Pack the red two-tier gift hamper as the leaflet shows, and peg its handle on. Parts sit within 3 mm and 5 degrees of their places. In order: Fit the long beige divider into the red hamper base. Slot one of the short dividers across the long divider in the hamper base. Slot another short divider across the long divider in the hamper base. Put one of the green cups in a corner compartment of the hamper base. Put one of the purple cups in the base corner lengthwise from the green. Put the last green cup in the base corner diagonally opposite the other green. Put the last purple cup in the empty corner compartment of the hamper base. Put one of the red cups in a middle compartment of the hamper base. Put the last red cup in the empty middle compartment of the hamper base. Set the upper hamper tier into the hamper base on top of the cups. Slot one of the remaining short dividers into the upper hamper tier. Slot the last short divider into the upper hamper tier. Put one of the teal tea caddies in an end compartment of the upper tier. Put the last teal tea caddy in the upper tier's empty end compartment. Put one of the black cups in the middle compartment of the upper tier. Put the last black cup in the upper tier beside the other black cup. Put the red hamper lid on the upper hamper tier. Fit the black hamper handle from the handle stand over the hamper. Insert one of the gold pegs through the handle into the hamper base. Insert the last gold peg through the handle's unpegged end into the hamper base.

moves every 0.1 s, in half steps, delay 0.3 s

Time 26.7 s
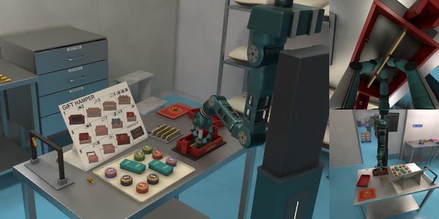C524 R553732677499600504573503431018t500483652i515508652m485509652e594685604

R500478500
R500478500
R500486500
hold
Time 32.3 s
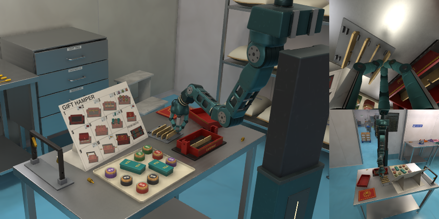C524 R526728703495600504580506440000t500489652i505503651m495503651e576677633

R503472497533450506500
R501474498534450503500
R504476499537448498500
R504478499538448496500
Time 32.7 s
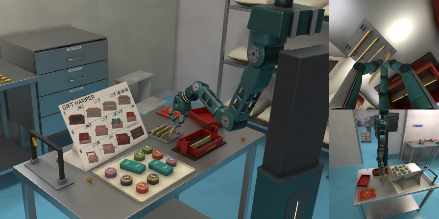C524 R526721703488598517591518461000t500489652i505503651m495503651e581680628

R503478497537450492500
R503480497539450490500
R505482497538450486500
R505482497537452482500
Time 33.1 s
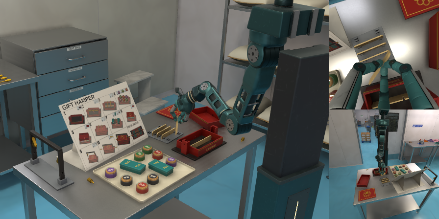C524 R527715703476589538597522510000t500489652i505503651m495503651e585682624

R507484496536454480500
R507486496537454477500
R509488494536454474500
R508490492533454470500
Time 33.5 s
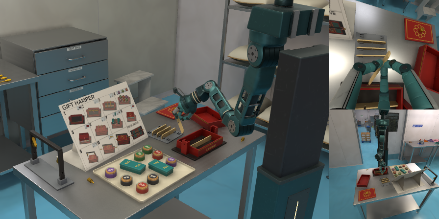C524 R527711702468580550589507545000t500489652i505503651m495503651e586682622

R511492493533456468500
R511492493532456466500
R512492491530458465500
R512494491530458465500
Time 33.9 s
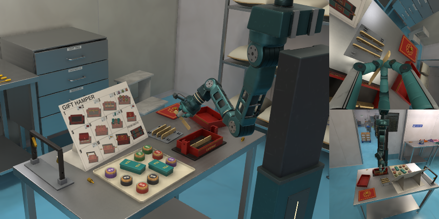C524 R529707701463571559566476571000t500489652i505503651m495503651e586682621

R512496491530458465500
R514496490527458464500
R514494490527460462500
R512496491529460461500
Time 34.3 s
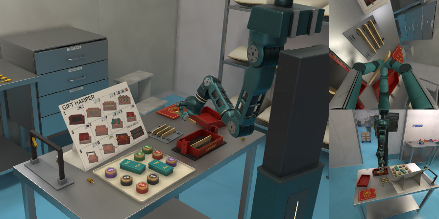C524 R532705699459566563525441577000t500489652i505503651m495503651e586682621

R513496488529460461500
R515496488529458461500
R515496486526458460500
R513496486524460458500
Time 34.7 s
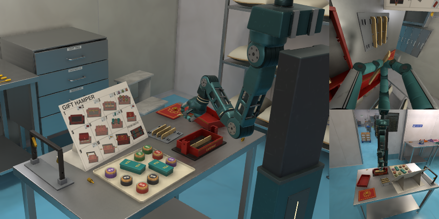C524 R535705697458564564483425563000t500489652i505503651m495503651e585683619

R514498484522460457500
R514498484522460457500
R514498482520458457500
R515498479515458457500
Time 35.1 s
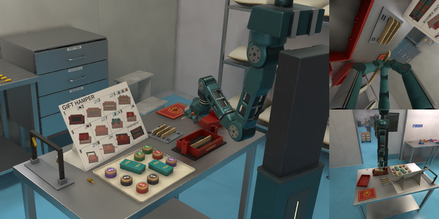C524 R538704694457564563443426536000t500489652i505503651m495503651e586684615

R517500477510458454500
R515500477506456455500
R514500475503454456500
R514502475498456455500
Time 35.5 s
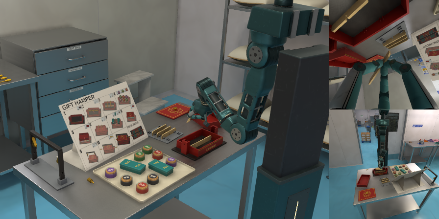C524 R541703690459570559415447503000t500489652i505503651m495503651e587684611

R514502474492454456500
R513502472489454458500
R513506472487452460500
R513508472484452463500
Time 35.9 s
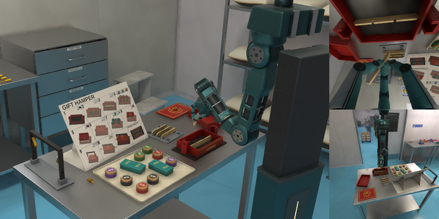C524 R545704684467581548407479471000t500489652i505503651m495503651e587685609

R515508471480452464500
R513510472479452466500
R512514474478456471500
R510518477477462477500
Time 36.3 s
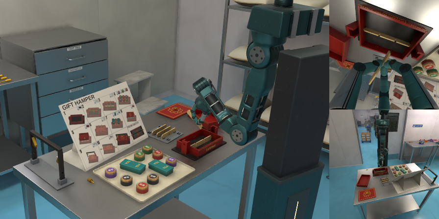C524 R548705677480594529420501440000t500489652i505503651m495503651e586684610

R507526481481472484500
R505532486487480489500
R502528493
R501520498
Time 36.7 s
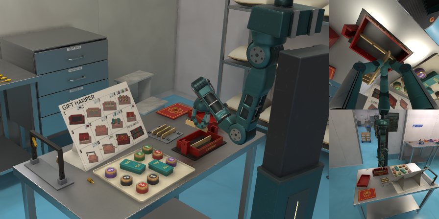C524 R551708671494599511442505419000t500489652i505503651m495503651e585684611

R500512500500500500500
hold
hold
hold
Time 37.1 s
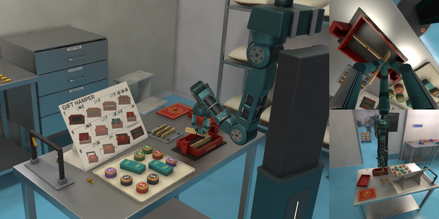C524 R552714669500600502453502412000t500489652i505503651m495503651e586684610

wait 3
R502512499
R501524498502500501500
R501528498
R499526498
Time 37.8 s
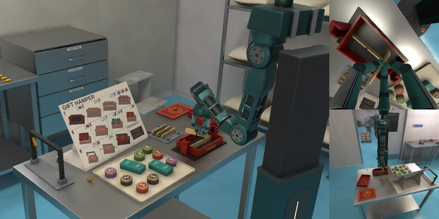C524 R552715669500600502453502412000t500489652i505503651m495503651e587684610

R500522500
R500518500500502500500
R498512499500514500500
R495506495500528500500
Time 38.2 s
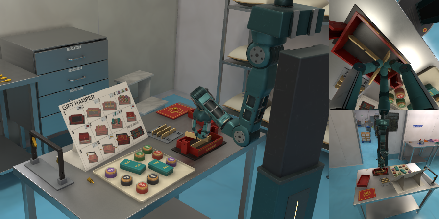C524 R552720668499600503452502412000t500489652i505503651m495503651e589685607

R495504495500534500500
R495506495500532500500
R495510497500518500500
R498514499
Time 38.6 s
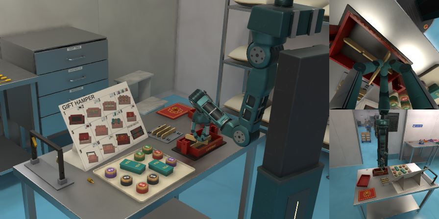C524 R552723668499600503446502416000t500489652i505503651m495503651e588685608

R500512500
R502510499
hold
hold
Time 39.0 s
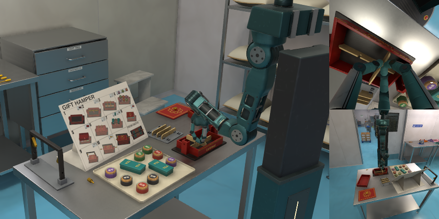C524 R551726667500600503432502427000t500489652i505503651m495503651e586684609

hold
hold
hold
R501502502500502500500
R501506504
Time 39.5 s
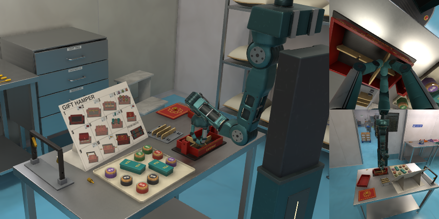C524 R551727667500600503432502427000t500489652i505503651m495503651e586684609

R501506502
hold
R499502498
hold
R499502498
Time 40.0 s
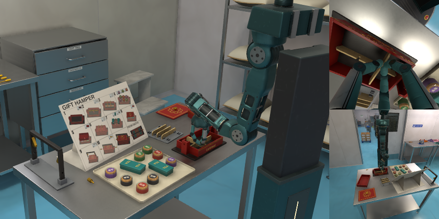C524 R551728668500600503431502427000t500489652i505503651m495503651e586684609

R497502497
hold
hold
hold
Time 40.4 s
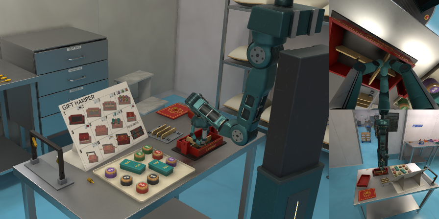C524 R551728668500600503431502427000t500489652i505503651m495503651e586684609

R500502500
R501504502
R502504501
R500502500
R500502500
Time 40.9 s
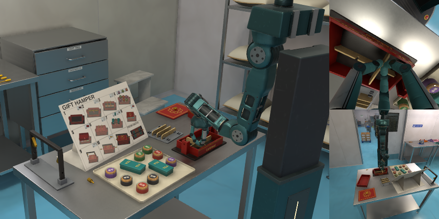C524 R551728667500600503431502427000t500489652i505503651m495503651e586684609

hold
hold
hold
R500504500
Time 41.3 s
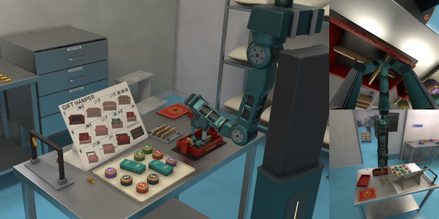C524 R551729667500600503431502427000t500489652i505503651m495503651e586684609

R500510500
R502510499
R500508500
R500506500
Rt500521488i478487482m523487482
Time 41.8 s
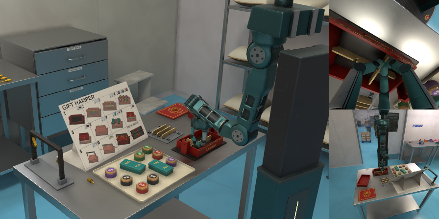C524 R551731667500600503431502427000t500489652i505503651m495503651e587685609

Rt500507497i492495495m508495495
Rt500499500i501500500m499500500
Rt500499500
Rt500499500i501501500m499501500
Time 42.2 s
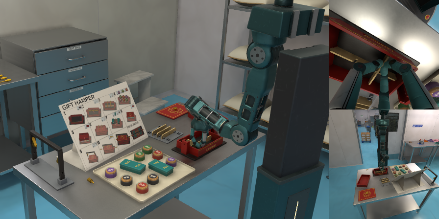C524 R551731667500600503431502427000t500489652i505503651m495503651e587685609

Rt500499499i502501499m498501499
R500500500t500498499
Ri502501500m499501500
Ri502501500
Rt500501500i502501501
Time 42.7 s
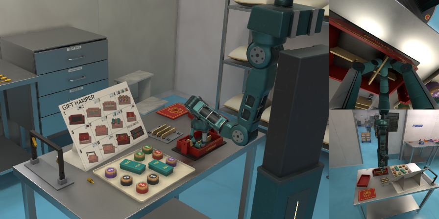C524 R551731667500600503431502427004t500486653i507504652m492504651e587685609

R500498500i503502500m498501500
R500494500i503502501m498501500
R500492500t500499500i505503501m496502500
R500488500i506503501m496502501
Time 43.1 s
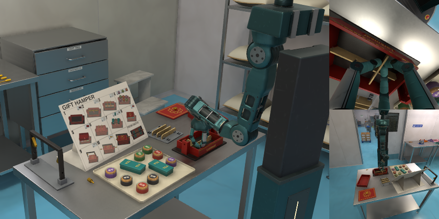C524 R551731667500600503431502427007t500484652i508505651m492505651e587685609

R500484500t500498500m496502501
R500482500m497502501
R500482500m498501501
R500488500
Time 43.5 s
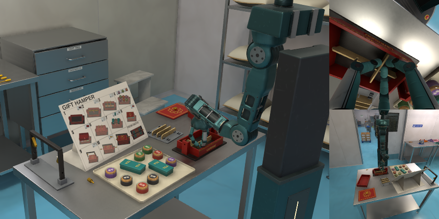C524 R551730667500600503431502427012t500484652i512507652m488507651e587685609

hold
hold
R500500500
hold
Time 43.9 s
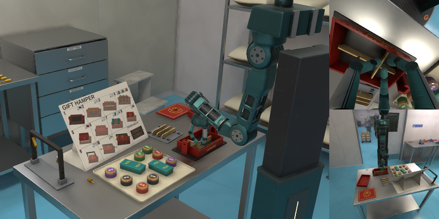C524 R551726667500600503431502427018t500483652i515509652m486508652e586684609

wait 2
R489488507500498500500t500499500m499501500
R476474519500494500500
R456468535498490501500t500499500
R435466551496486499500
R417470562495476495500
R409478568494466491500
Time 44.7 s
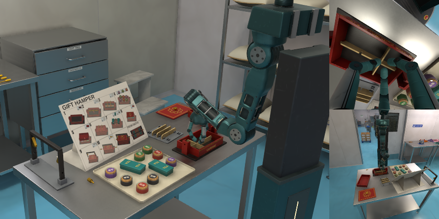C524 R549723669500600503433502426019t500482652i515509652m485509652e584684611

R411494570492458494500
R415510569491454498500
R427520561494456502500
R437524552499460502500
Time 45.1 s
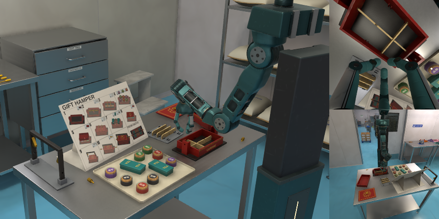C524 R532717682504600499447501415019t500482652i515509652m484509652e568677625

R453526540501470504500
R468528527501480504500
R485526512
R497520503
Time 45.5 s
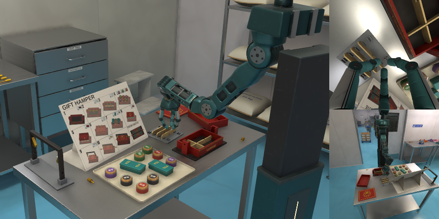C524 R515721695506600495478497403019t500482652i515509652m484509652e556668637

R500510500
hold
hold
hold
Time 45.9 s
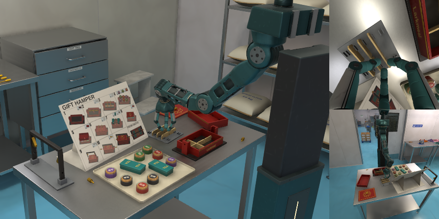C524 R511725699506600495486496401019t500482652i515509652m484509652e554664639

hold
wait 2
R500514500
R498528501500498500500
R498526501
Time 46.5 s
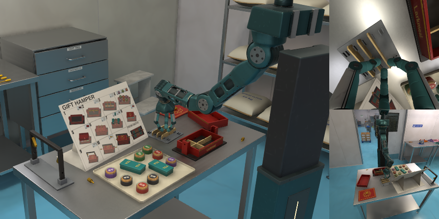C524 R511726699505600496486497401019t500482652i515509652m484509652e554665639

R498518501
R500510500
hold
hold
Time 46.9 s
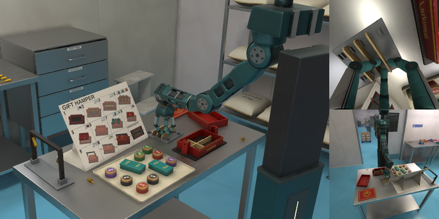C524 R511731699505600496487497401019t500482652i515509652m484509652e553664639

Rt500503500i499499500m502499500
Rt500505500i497498500m504498500
hold
Rt500505500i497498500m504498500
Rt500505500i496498500m504498500
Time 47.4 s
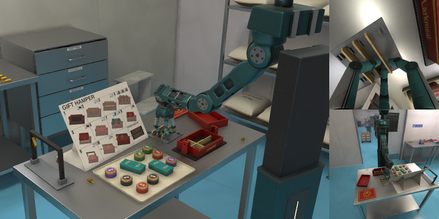C524 R511732699505600496487497401019t500482652i515509652m484509652e553664640

Rt500505500m504498500
Rt500505500i496498500m504497500
Rt500499500i501500500m505497500
Rm505497500
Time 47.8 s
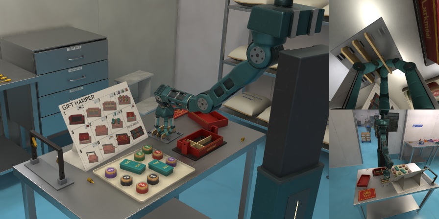C524 R511732699505600496487497401010t500488652i512507652m488507652e553664640

Rt500506497i493496496m506497496
Rt500517492i480488488m517490487
Rt500525485i470483477m527485476
Rt500525483i468481474m529483473
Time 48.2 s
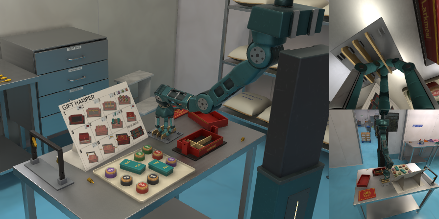C524 R511732699505600496487497401006t500490653i513507653m493504653e553664640

hold
Rm529484474
hold
hold
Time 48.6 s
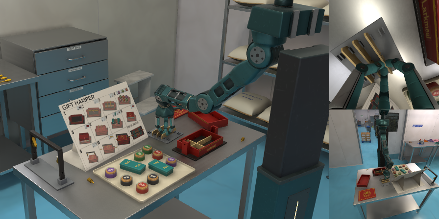C524 R511732699505600496487497401000t500494651i510506652m494503651e553664640

R500480500
R500462500502502501500
R502464499508516506500
R508474498515530508500
R510478497520540513500
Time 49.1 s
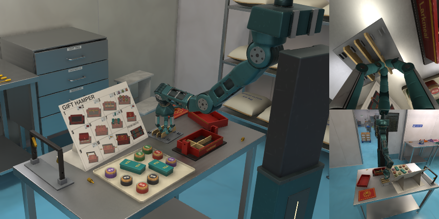C524 R511729699505600496487497401000t500494651i510506652m495503651e554664639

R510480497524550520500
R510484499523554525500
R512486499519554526500
R512486499516556529500
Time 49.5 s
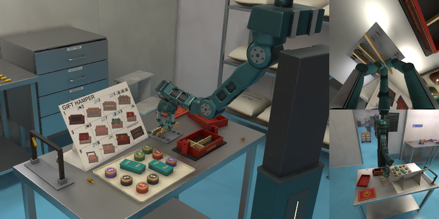C524 R512723699496600509463507408000t500494651i510506652m495503651e556668635

R510486499514556529500
R510488499513554532500
R512490499511554534500
R512490499508554537500
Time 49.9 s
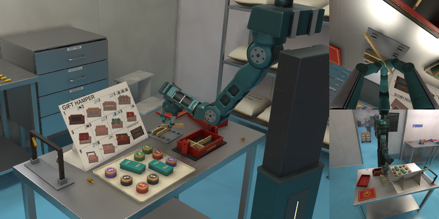C524 R514720699485595526430508429000t500494651i510506652m495503651e561673630

R512490499504552538500
R513490501500552539500
R513492501496550540500
R513492501494550539500
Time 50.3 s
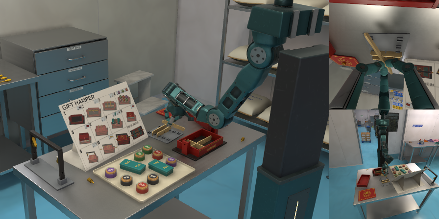C524 R516717700474586544406487468000t500494651i510506652m495503651e564675627

R515494500490550540500
R513494501488548540500
R515492500486548541500
R516492498484548542500
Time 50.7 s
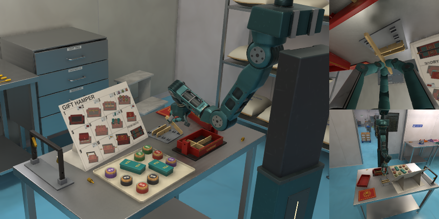C524 R519715700468579552407462501000t500494651i510506652m495503651e568677626

R516492498482546540500
R518490499480546541500
R520490499478546541500
R522488496477546539500
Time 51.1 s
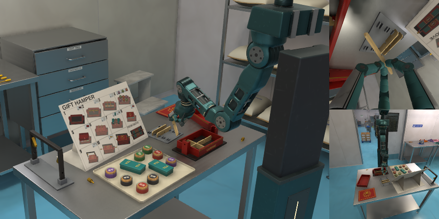C524 R522713699464573558435436541000t500494651i510506652m495503651e572678626

R522484496477546539500
R522484496476546540500
R523482494476544540500
R527482493476544540500
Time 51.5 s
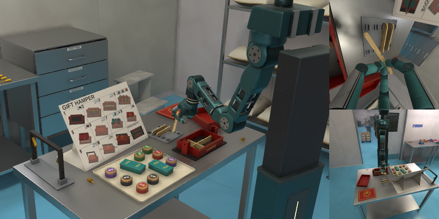C524 R527710699463572559476431569000t500494651i510506652m495503651e578680626

R528482490473546538500
R528482490473546536500
R530484488470546533500
R529486486469546531500
